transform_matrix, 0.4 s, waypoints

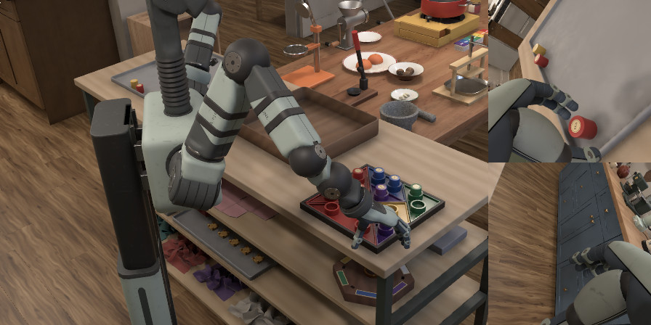R 433 -358 204, 0 0 -100, 100 0 0, 81, tips 13 -10 103, 18 89 104, 3 90 105, -11 90 102. L 58 748 72, 0 -2 -100, 59 -81 2, 45, tips 12 -10 105, 20 -68 105, 5 -68 105, -8 -34 55. Base. Camera 115 -1316 1039, 5 85 -53, 99 -11 -9
right matrix: 0.001 1.000 -0.004 0.433 1.000 -0.001 0.002 -0.358 0.002 -0.004 -1.000 0.204; gripper: 0.081; thumb: 0.013 -0.010 0.103; index: 0.018 0.089 0.104; middle: 0.003 0.090 0.105; ring: -0.011 0.090 0.102
left matrix: 0.810 0.586 0.001 0.058 0.586 -0.810 -0.019 0.748 -0.010 0.016 -1.000 0.072; gripper: 0.045; thumb: 0.012 -0.010 0.105; index: 0.020 -0.068 0.105; middle: 0.005 -0.068 0.105; ring: -0.008 -0.034 0.055
base: 0.000 0.000 0.000

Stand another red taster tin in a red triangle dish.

right matrix: 0.001 1.000 -0.004 0.433 1.000 -0.001 0.002 -0.358 0.002 -0.004 -1.000 0.203
left matrix: 0.760 0.650 0.001 0.025 0.650 -0.760 -0.012 0.761 -0.007 0.010 -1.000 0.055; gripper: 0.046; thumb: 0.012 -0.009 0.105; ring: -0.008 -0.034 0.056
